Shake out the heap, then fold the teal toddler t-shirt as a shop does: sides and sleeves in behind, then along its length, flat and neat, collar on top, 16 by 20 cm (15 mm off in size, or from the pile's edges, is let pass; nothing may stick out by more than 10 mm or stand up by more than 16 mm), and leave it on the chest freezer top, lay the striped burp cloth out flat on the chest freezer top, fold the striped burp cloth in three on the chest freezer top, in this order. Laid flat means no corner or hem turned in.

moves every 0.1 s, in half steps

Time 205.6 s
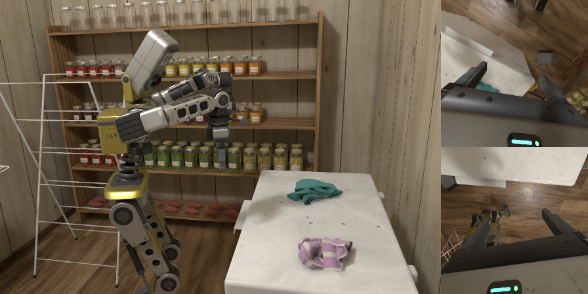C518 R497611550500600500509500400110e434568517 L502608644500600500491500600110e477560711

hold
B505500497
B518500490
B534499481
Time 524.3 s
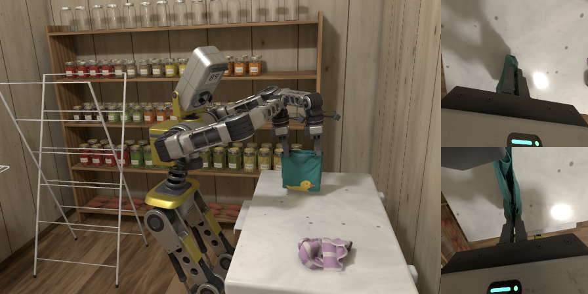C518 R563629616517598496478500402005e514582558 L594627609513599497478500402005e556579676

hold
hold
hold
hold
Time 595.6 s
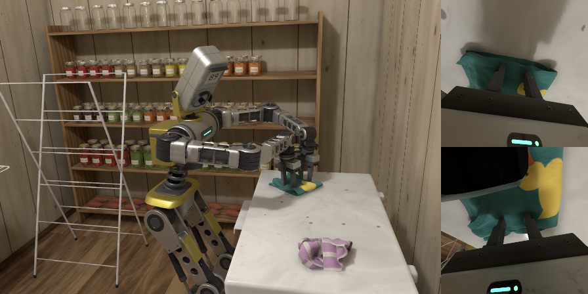C518 R568670632507600505561500421048e521614571 L588671647496600496561500421048e558605712

hold
L499504499
R501506499 L499506499
R501506499499500501511 L500506500500500500510
L500504500
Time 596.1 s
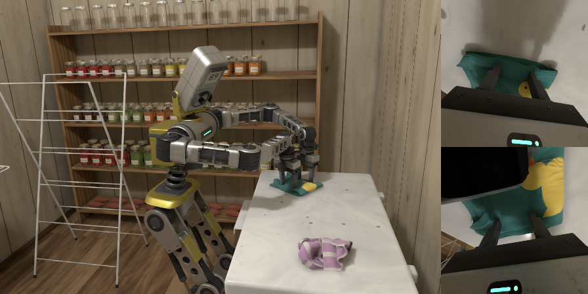C518 R568671632507600505561500421059e521614571 L588671646496600496561499421058e558605712

hold
hold
R500506497500502500511 L500506500501500501511
hold
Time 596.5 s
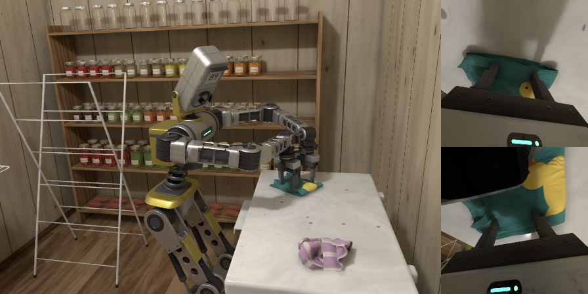C518 R568671632507600505561500421069e521614571 L588671647496600496561500421069e558605712

L501504499500500500500
R501508499
R501508499500500500510 L500506500500500500511
R500506497
L500504500
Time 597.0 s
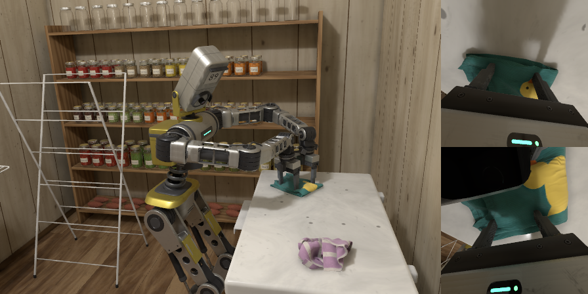C518 R568671632508600505561499421078e521614571 L588671647496600496561499421080e558605712

hold
R502508496499500501511 L499506499500500500510
hold
hold
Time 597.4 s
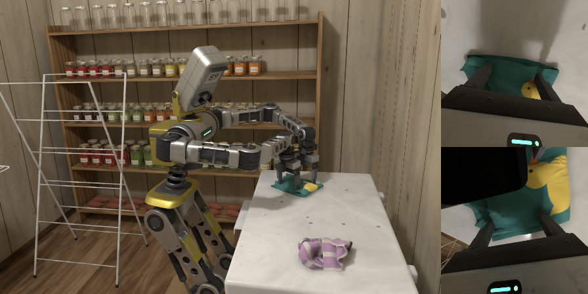C518 R568671632508600505561499421089e521614571 L588671646497600496561499421089e558605712

R501506499
R501506499501500501511 L501506499501500501511
hold
hold
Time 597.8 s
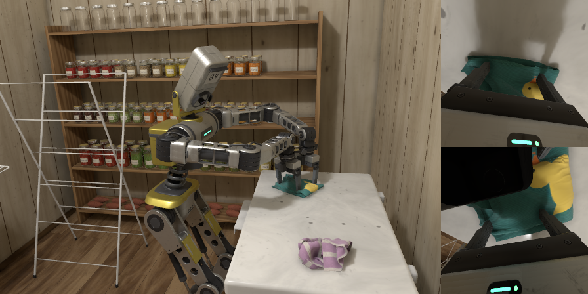C518 R568671632508600505561500421100e521614571 L588671646496600496561499421100e558605712

hold
R500508497
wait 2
R500494494 L501492501
R499480493 L503478503
R497470494500502503500 L504468502
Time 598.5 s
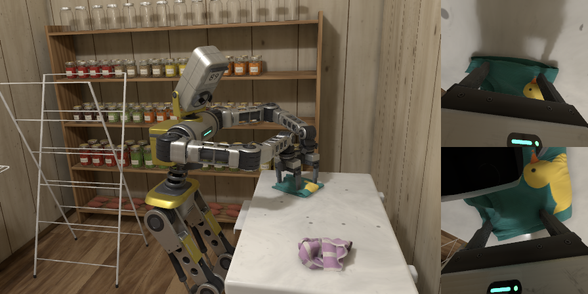C518 R568669632507600505561500421100e521613571 L588669647496600497561500421100e558604712

R496464496499500501505 L503464503501500501505
R493462495500500500500 L503462506
R490460495500500500506 L501460507500500500510
R489458497 L498460510
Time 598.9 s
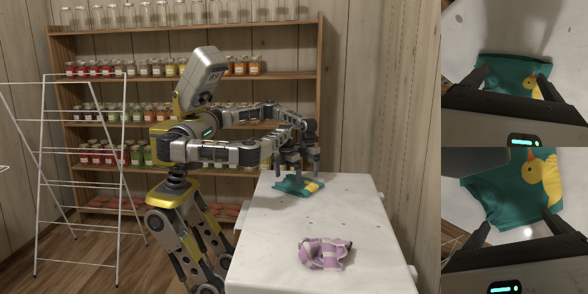C518 R567662631507600505561500421110e521609569 L589662647495600497561501421100e557601713

R489462497 L498462510
R495478497 L500476506
hold
R500500500
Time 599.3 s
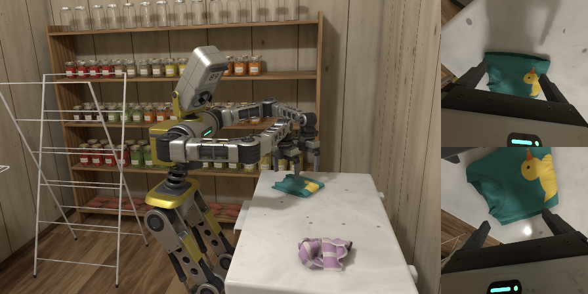C518 R565656630507600505561500421110e521606568 L589656649496600497561500421110e557599714

hold
hold
hold
R498504489509496492493 L491504487494496505485
R494508476515492484485 L482508474489492512470
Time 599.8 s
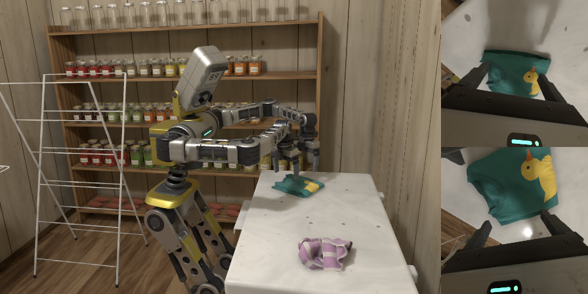C518 R565656629511599509562500422095e520607565 L587656647493600494562500422089e557599714

R493510468519490480500 L475510466488490514500
R493508471519490480492 L475512466488488514485
R493508471518490481500 L476512468488488514500
R493506471518490481493 L478510466487490512485
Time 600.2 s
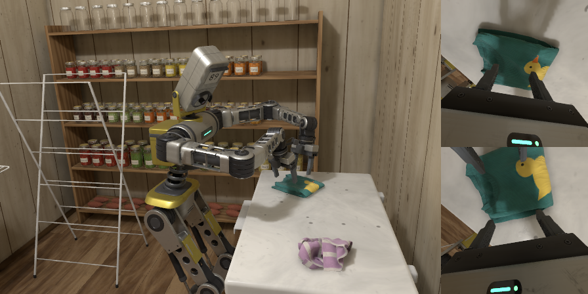C518 R563658622524594523568501427080e514612550 L582658640484598485569500427052e558602713

R493506471519490480500 L476510468487490512500
R493508474519490480495 L476510468488490514494
R493516480518494481500 L480514475489494512500
R495524488519498483495 L484518479490498509493
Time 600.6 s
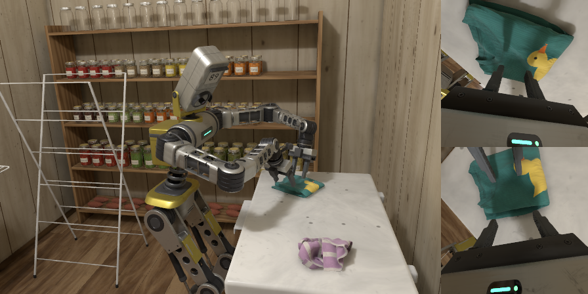C518 R562660617536586537572500431070e505618537 L577661634476594476573500431037e558606712

R495528494519500483500 L484520485490500509500
R495528494519500483495 L482520483490500509494
R493528493519500483500 L485520484490500509500
R495528494518500484500 L485518484490500509500
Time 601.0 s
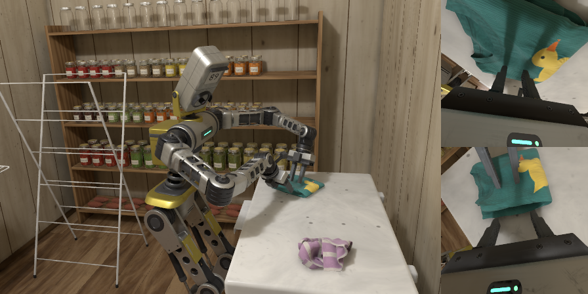C518 R560666616546574549572501431065e496626530 L574665631470590469573500431031e558610712

R497524500512500489500 L489518488
R503520503 L495518494
R504518504 L497516497
R504518504 L497514497
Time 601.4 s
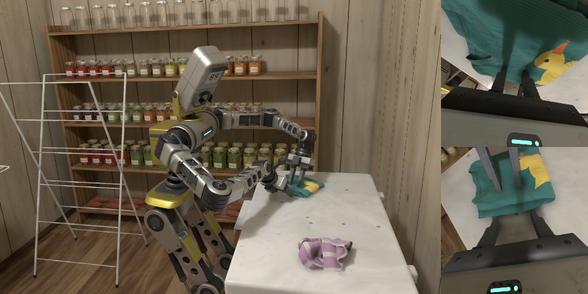C518 R561671617549571551572501431065e492631529 L573669629469589467573500431031e558612711

R503512503
L499504499
L500502500
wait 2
L500502500499502501500
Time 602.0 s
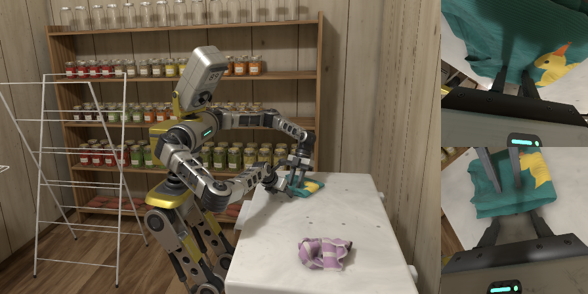C518 R561671617549571551572500431065e492632530 L573669629469589467573500431031e558612711

L500504500
R501502501500500500500 L499506501
L500506500
R505502506
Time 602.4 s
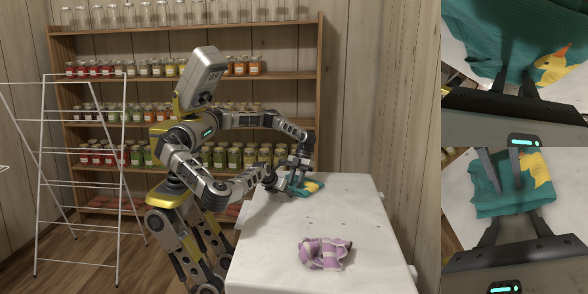C518 R561671617549571551572500431065e492632530 L573670629468589467572500431031e558613711

R509502510
R512502513
R515502514
R514502512
